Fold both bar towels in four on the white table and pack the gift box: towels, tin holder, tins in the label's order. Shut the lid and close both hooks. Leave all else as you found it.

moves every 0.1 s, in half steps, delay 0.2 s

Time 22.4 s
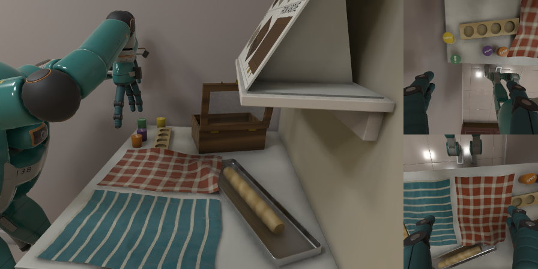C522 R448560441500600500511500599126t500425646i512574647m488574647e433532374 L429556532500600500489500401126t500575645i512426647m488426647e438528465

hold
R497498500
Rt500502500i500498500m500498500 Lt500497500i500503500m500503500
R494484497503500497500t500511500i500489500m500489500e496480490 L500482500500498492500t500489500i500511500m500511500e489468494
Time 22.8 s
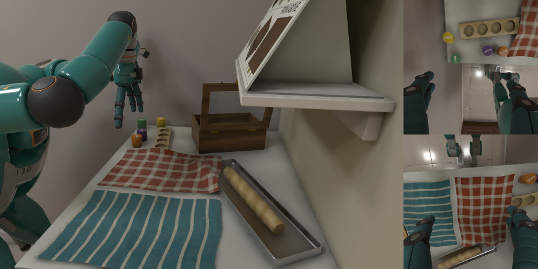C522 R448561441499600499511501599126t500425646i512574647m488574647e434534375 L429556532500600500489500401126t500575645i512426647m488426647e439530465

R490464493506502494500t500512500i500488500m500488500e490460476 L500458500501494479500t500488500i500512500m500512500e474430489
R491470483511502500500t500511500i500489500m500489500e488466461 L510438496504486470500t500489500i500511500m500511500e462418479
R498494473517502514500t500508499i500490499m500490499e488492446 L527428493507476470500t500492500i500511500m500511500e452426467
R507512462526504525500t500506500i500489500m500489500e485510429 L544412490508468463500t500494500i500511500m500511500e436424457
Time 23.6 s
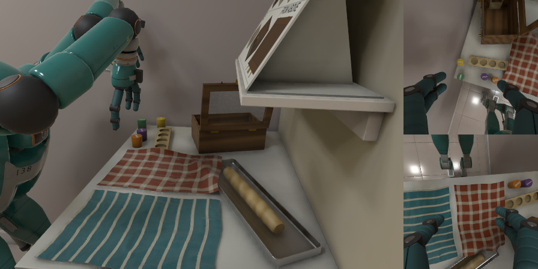C522 R448559429480594528519475595086t500445646i512548647m488548647e429533354 L442523530546587517524506403086t500555646i512452647m488452647e421505454

R506510450526508517500t500508500i500488500m500488500 L558384489520474436500t500492500i500511500m500511500e487528465
R502512455521506512500t500509500i500488500m500488500 L559390491526480436500t500491500i500512500m500512500e500546469
R498512462516502510500t500509500i500489500m500489500 L564392489533486437500t500491500i500511500m500511500
R494514469509500508500t500509500i500495500m500495500 L566394484539492440500t500491500i500505500m500505500
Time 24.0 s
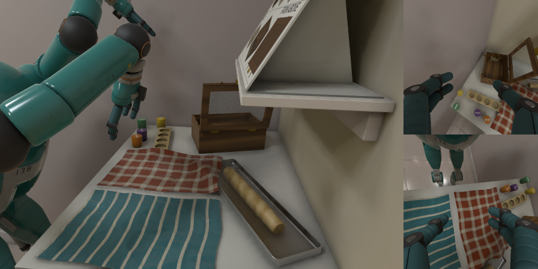C522 R449561419471584546528461588063t500454646i512534647m488534647e423542341 L455497528575553540544506410064t500545646i512465647m488465647e418510446

R491514475504500504500t500510500i500496500m500496500 L568398479543494441500t500491500i500504500m500504500
R487514482500498503500t500512500 L563402472547496443500t500489500e530590493
R484516487496494501500t500504499i500495499m500495499 L559404463553498446500t500496499i500506499m500506499e553608521
R483518495490492499500t500502500i500499500m500499500 L557410450559498448500t500498500i500501500m500501500e553616529
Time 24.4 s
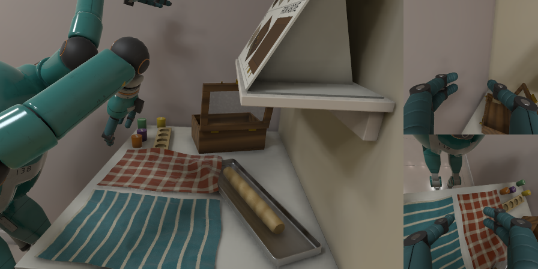C522 R447564414468582548528460587049t500464646i512530647m488530647e420546335 L467476523585510551550513414049t500536646i512470647m488470647e421525442

R480520497486490497500t500503500 L557416441563498453500t500496499i500503499m500503499e544606535
R476520502483488495500 L551422430567498454500t500488498i500506499m500506499
R476520505480488492500t500503500i500501500m500501500 L543430422569496455500t500497500i500499500m500499500
R477520509477488492500 L540446413570494457500
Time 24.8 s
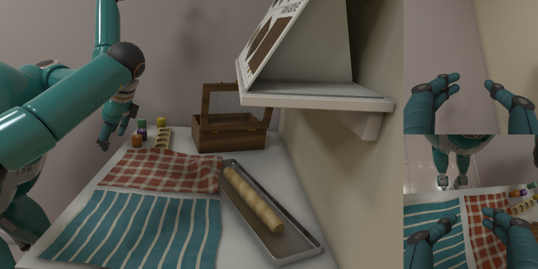C522 R443568413467586538521468592043t500469646i512528647m488528647e420546336 L479456510579458544558531425040t500530645i512473646m488473646e431547449

R476520510476488490500 L537456408573496460500
R476520510477488486500e510474518 L533478398576502462500
R479520510479490485500e506464514 L526498391576506468500
R479518507481494487500e506472514 L520524385576514479500
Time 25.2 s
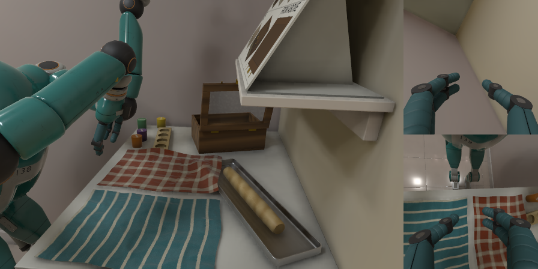C522 R438573415472594520510483598042t500470646i512529647m488529647e423542340 L487445489561421512570546446041t500530646i512472647m488472647e441565470

R480518506486496489500e504484510 L516546384575520489500
R480518506490498490500 L513570390574524502500
R482518507491500492500 L507584395571524513500e488458676
R479518507494500494500 L503598402568520522500
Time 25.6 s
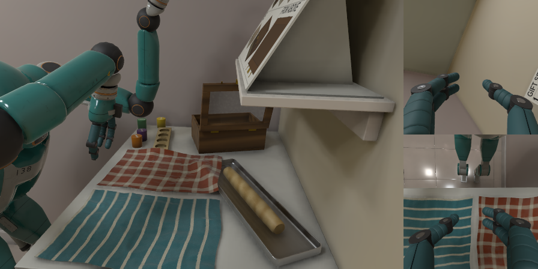C522 R434577416480598508506493600042t500470646i512529647m488529647e424538342 L490454463552423462568564464042t500530646i512471647m488471647e445568509

R480516506497502497500 L500606411568514527500
R479516505500502497500 L498614422568510530500
R477516506500502497500 L496620432570506532500
R479516507500504497500 L495624442571502530500e485428536
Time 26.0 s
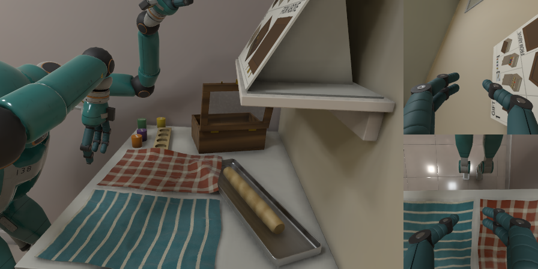C522 R429581417484599505507496600042t500470646i512529647m488529647e424539343 L490480441557467425548588498042t500530646i512471647m488471647e440554534

R479514507 L491624449571502527500e494438509
R476514507500502497500 L488626455570506526500
R476514507500502497500 L487626459568508525500
R476514507500502497500 L485628463568512525500
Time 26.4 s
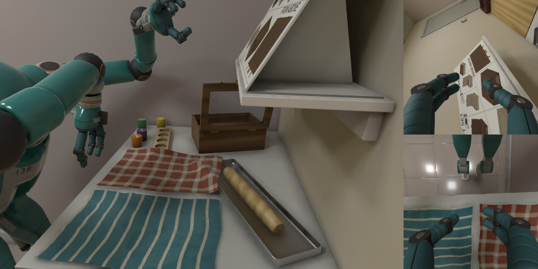C522 R424584419486599505509496600042t500470646i512529647m488529647e424540343 L488508431556520420530586542042t500530646i512471647m488471647e439541537

R476512507500502497500 L485628466570514526500
R475512509499502496500 L485628469568514527500
R475512509497500494500 L485632469564514529500
R473512507497498494500 L487634470561512532500
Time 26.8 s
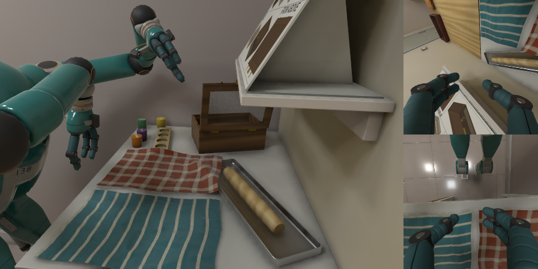C522 R419587420489599505510496599042t500470646i512529647m488529647e425541344 L485533425543562434522564574042t500530646i512471647m488471647e443535526

R473512507496498493500 L488636472558508535500e519496406
R473512507497498492500 L487638473557502536500
R473512507497498492500 L484638476554498533500e509512397
R475510506497498492500 L483624483548496528500e503518405
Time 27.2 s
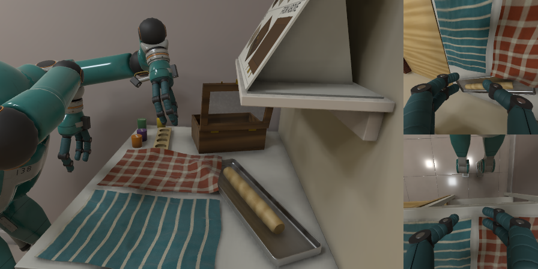C522 R413590422495600502508499600042t500470646i512529647m488529647e427540347 L481567419516594471513527595042t500530646i512471647m488471647e447535506

R479508505498498493500 L484602490540494522500e499520415
R484506502500498494500 L489572494530496515500e494516441
R490506502 L491546497519496510500
R496504501499500499500 L496522499510498504500
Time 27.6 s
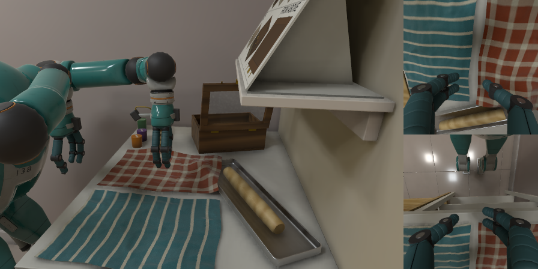C522 R409591423500600501507499600042t500470646i512529647m488529647e428540350 L478587418501600498508502600042t500530646i512471647m488471647e447538488

L499508499
R500500500
hold
hold
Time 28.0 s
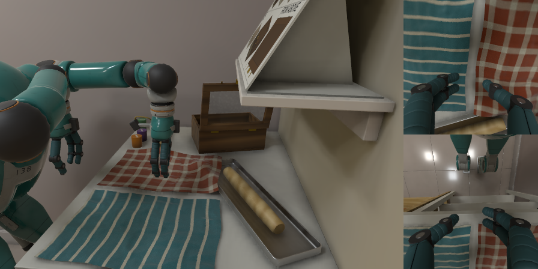C522 R408592423501600500507500600042t500470646i512529647m488529647e428540351 L477589418500600500507500600042t500530646i512471647m488471647e447539485

B503497499
B509491497
B517483495
B523476493
B528470492
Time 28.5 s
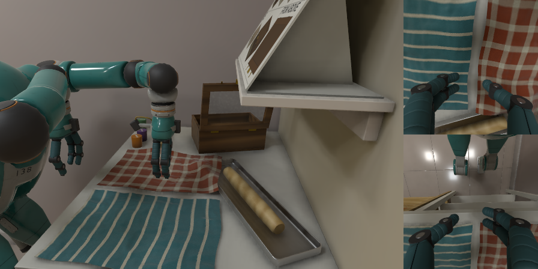C522 R412591417501600500508500600042t500470646i512529647m488529647e431540347 L481589411500600500508500600042t500530646i512471647m488471647e450539481

B531468491
B532467491
B531468491
B527472492
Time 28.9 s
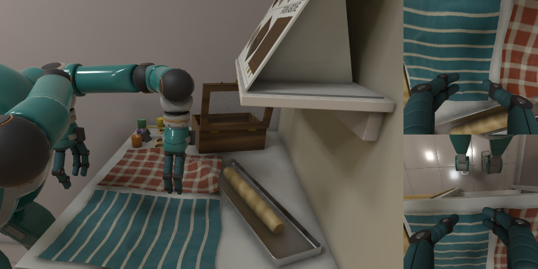C522 R423592399500600500511500599042t500470646i512529647m488529647e440540329 L492589392500600500511500599042t500530646i512471647m488471647e462539463

B522477493
B516484495
B509492497
hold
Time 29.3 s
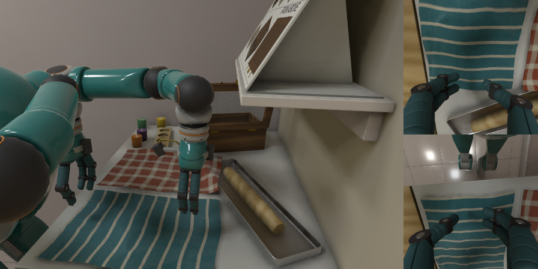C522 R431592387500600500513500599042t500470646i512529647m488529647e446540316 L499589378500600500513500599042t500530646i512471647m488471647e472539449

hold
hold
hold
hold
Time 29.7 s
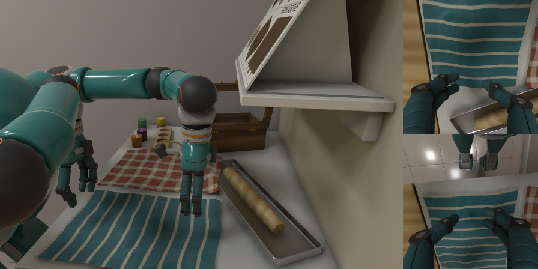C522 R430592388501600500513500599042t500470646i512529647m488529647e446540315 L499589379500600500513500599042t500530646i512471647m488471647e472539448

hold
hold
R501524499 L506524503
R503550497 L513550507
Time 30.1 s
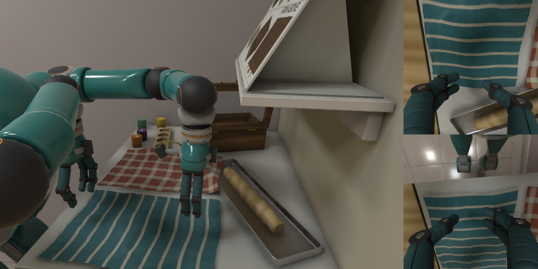C522 R431592388501600500513500599042t500470646i512529647m488529647e446540315 L499589379500600500513500599042t500530646i512471647m488471647e472539448

R506566497 L516568510
R506568497 L514568508500498500500
R503556497 L509556506
R501536499500500500500 L504538501
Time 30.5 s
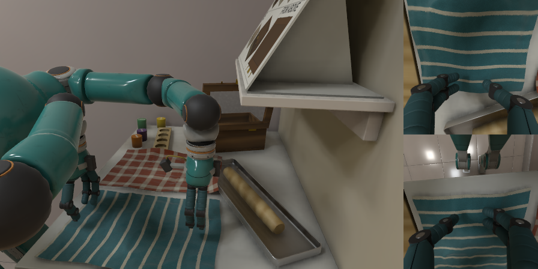C522 R431604387500600500513500599042t500470646i512529647m488529647e446549314 L502601381500600500512500599042t500530646i512471647m488471647e473547449

R500518500 L500518500
hold
L503500500
Rt500501500
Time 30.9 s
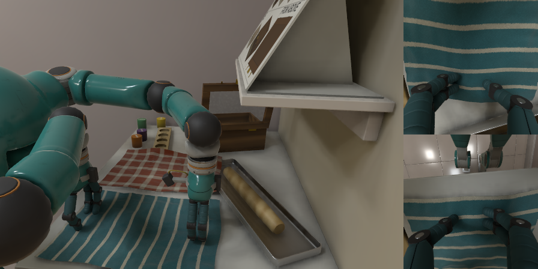C522 R431608387501600500513500599042t500469645i512529646m488528646e446551314 L502607381500600500512500599042t500530646i512471647m488471647e473550449

hold
L500502500
Ri500501501 L500506500
Rt500502501m500501501
hold
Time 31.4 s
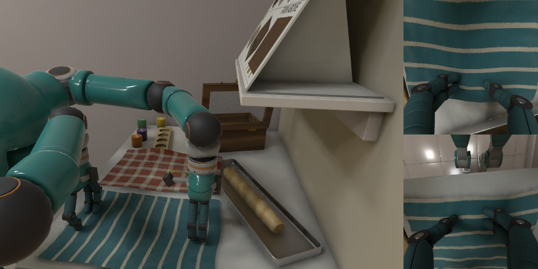C522 R431608387501600500513500599043t500469645i512529646m488528646e446551314 L502607381500600500512500599042t500530646i512471647m488471647e473550449

hold
R501510499t500505500i500496500m500496500 L503504500t500495500i500505500m500505500
R500508500m500495500 L503506500
R500506500t500506500 Lt500495500i500505500m500505500
Rt500505500i500496500m500495500 Lt500495500i500505500m500505500
Rt500505500i500496500m500495500 Lt500495500i500505500m500505500
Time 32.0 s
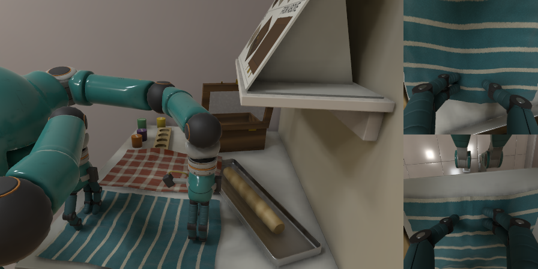C522 R431608387500600500512500599037t500473646i512526646m488526646e446551314 L502607381500600501512499599034t500527646i512476647m488476647e473550449

Rt500505500i500496500m500495500 Lt500495500i500505500m500505500
Rt500505500i500496500m500495500 Lt500495500i500505500m500505500
Rt500505500i500496500m500495500 Lt500495500i500505500m500505500
Rt500505500i500496500m500495500 Lt500495500i500505500m500505500
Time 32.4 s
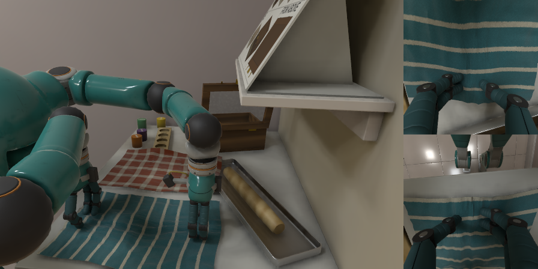C522 R431608387500600500513500599029t500476645i512523646m488521646e446551314 L502607381500600501512499599025t500522645i512480647m488480647e473550449

Rt500505500i500496500m500495500 Lt500496500i500505500m500505500
R500506497t500505500m500496500 Lt500496500i500505500m500505500
Rt500505500i500496500m500496500 Lt500496500i500505500m500505500
Rt500505500m500495500 Lt500496500i500505500m500505500
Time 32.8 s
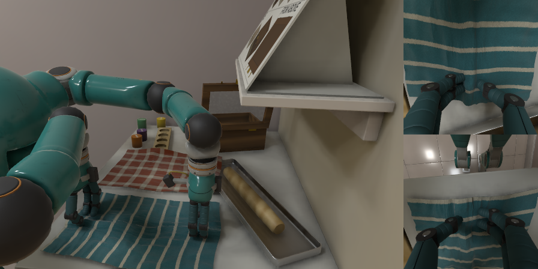C522 R431608387500600500512500599021t500481646i512520646m488517646e446551314 L502607381500600501512499599015t500517645i512486647m488485647e473550449

Rt500505500i500496500 Lt500496500i500505500m500505500
Rt500505500i500495500m500495500 Lt500496500i500505500m500505500
Rt500505500m500495500 Lt500496500i500505500m500505500
Rt500505500i500501500m500495500 Lt500496500i500505500m500505500
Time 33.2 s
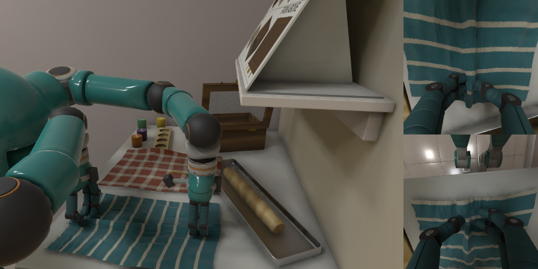C522 R432608387501600500512500599014t500485646i512519647m488513647e446551314 L502607381500600500512500599005t500513645i512491647m488491647e473550449

Rt500505500i500503500m500495500 Lt500496500i500505500m500505500
R499502499t500505500m500495500 L500502500t500496500i500506500m500505500
R500498500t500505500m500495500 L501498501t500499499i500502499m500502499
R500490500t500505500m500495500 L501490501t500490496i500508496m500508496
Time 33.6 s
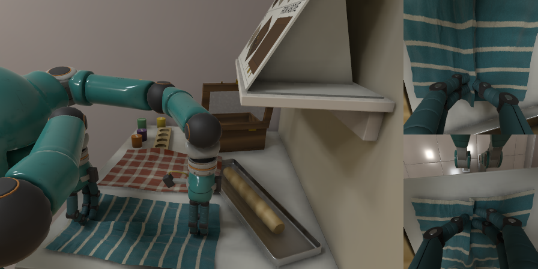C522 R432608387501600500512500599005t500491646i512518646m488509647e446551314 L502607381500600500512500599000t500511646i512495647m488495647e473550449

R499484499t500506499m500494499 L500484500t500482491i500515492m500514493
R499480499t500506499m500493499 L500480500t500477488i500518490m500517491
R500482500t500508496i500494499m500493497 L500482500
R501488501t500515491i500487496m500487493 L500488500
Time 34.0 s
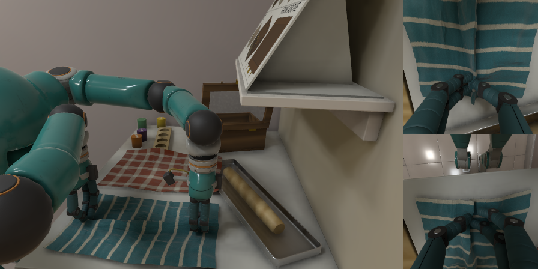C522 R431605387500600500512500599000t500496646i512519646m488505647e446549314 L502604381500600500512500599000t500508645i512497646m488498646e473548449

Rt500522486i500482493m500481489
Rt500520488i500486495m500482491
Rt500515490m500484491
Rt500513492i500493498m500485492
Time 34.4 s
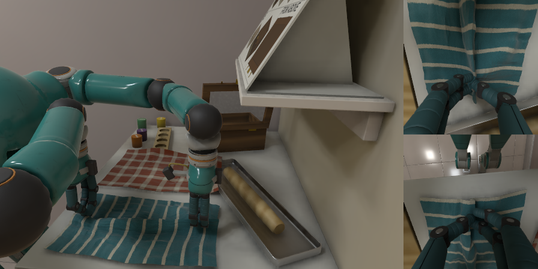C522 R432603387500600500513500599000t500502642i512508643m488502646e446548314 L502603381500600500512500599000t500508645i512497646m488498646e473548449

R500498500t500501497i500501500m500496496
R500496500t500480502i500515502m500515500
R501494499t500467503i500524503m500530501
R501494499m500529502
R500494500t500476501i500515501m500522501
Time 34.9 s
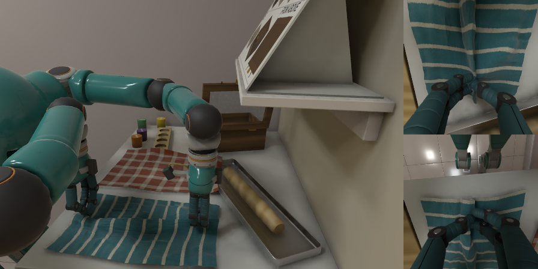C522 R432602387500600500513500599023t500481645i512523646m488519646e446547314 L502603381500600500512500599000t500508645i512497646m488498646e473548449

R500494500t500488500
Rt500494500
R503496500
R503494500
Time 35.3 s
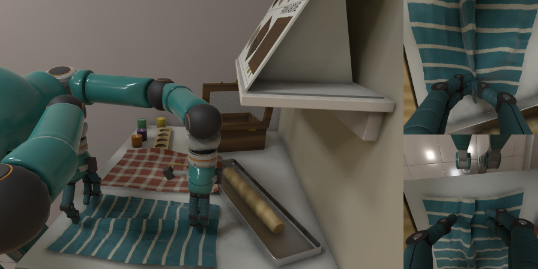C522 R432601387500600500513500599052t500465645i512533646m488534647e446547314 L502603381500600500512500599000t500508645i512497646m488498646e473548449

R500494500
R500494500
R500494500
R500494500
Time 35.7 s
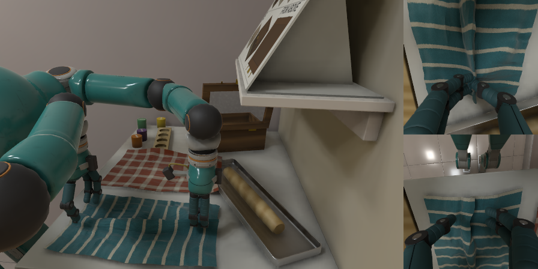C522 R432600387500600500513500599053t500465645i512534646m488534647e446546314 L502603381500600500512500599000t500508645i512497646m488498646e473548449

R500496500
R500496500
R501496499
R503494500
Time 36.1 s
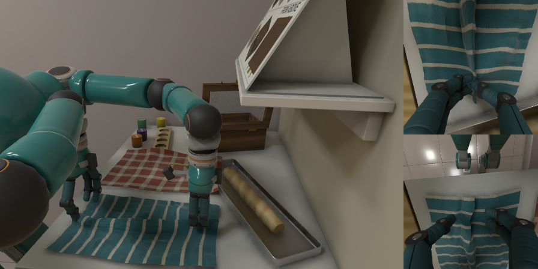C522 R432599387500600500513500599053t500465645i512534646m488534647e446545314 L502603381500600500512500599000t500508645i512497646m488498646e473548449

R501494501
hold
hold
hold
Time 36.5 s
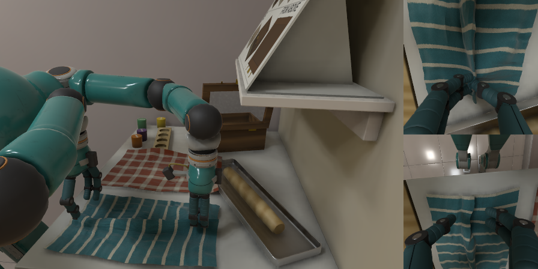C522 R432598387500600500513500599053t500465645i512534646m488534647e446544314 L502603381500600500512500599000t500508645i512497646m488498646e473548449

R500526500t500505500i500495500m500495500
R500552500
R499554499t500505500m500495500
R500538500t500505500i500496500m500495500
R500520500t500505500i500496500m500494500
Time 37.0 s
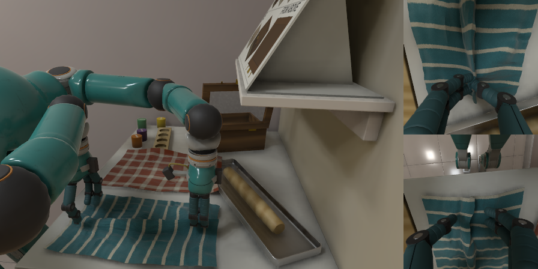C522 R432606387500600500513500599044t500469645i512530646m488530647e446550314 L502603381500600500512500599000t500508645i512497646m488498646e473548449

Rt500505500i500496500
Rt500505500i500496500m500495500
Rt500505500m500495500
Rt500505500i500496501m500495500
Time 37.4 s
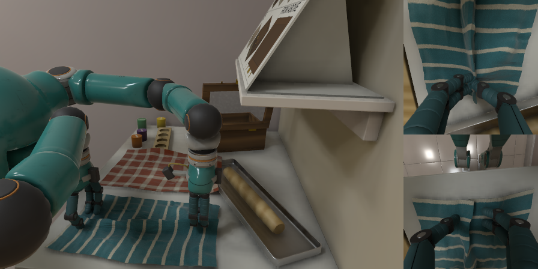C522 R432608387500600500512499599036t500473646i512526646m488526646e446552313 L502603381500600500512500599000t500508645i512497646m488498646e473548449

Rt500505500i500496501m500495500
Rt500505500
Rt500505500i500496500m500495500
Rt500505500i500495500
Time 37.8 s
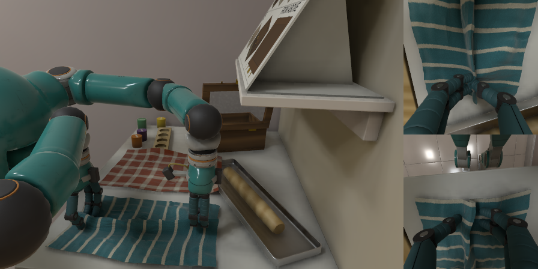C522 R432608387500600500512500599027t500478646i512523646m488521646e446551313 L502603381500600500512500599000t500508645i512497646m488498646e473548449

Rt500506500m500495500
Ri500496500m500495500
Rt500506499i500496500
Rt500506499i500496500m500495500
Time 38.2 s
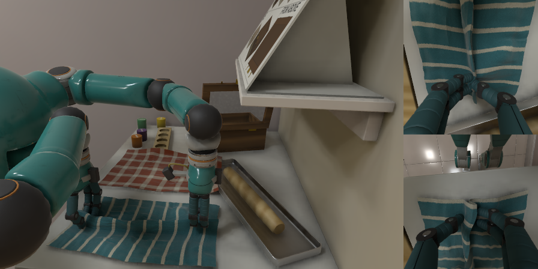C522 R432608387500600500512500599019t500481646i512518646m488516646e446551314 L502603381500600500512500599000t500508645i512497646m488498646e473548449

Rt500506499i500496500m500495500
Rt500505500i500496501
Rt500504500m500496500
R500502497t500504500i500497500m500496500
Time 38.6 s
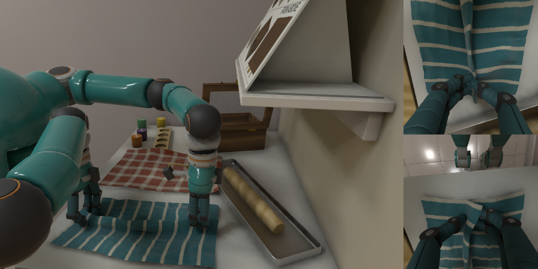C522 R432608387500600500512500599009t500487645i512514646m488511646e446551314 L502603381500600500512500599000t500508645i512497646m488498646e473548449

R500498497t500505500i500496500m500496500
R500490500t500505500i500496500m500495500
R500484500t500505500i500496500m500495500
R500480500t500505500i500496500m500495500
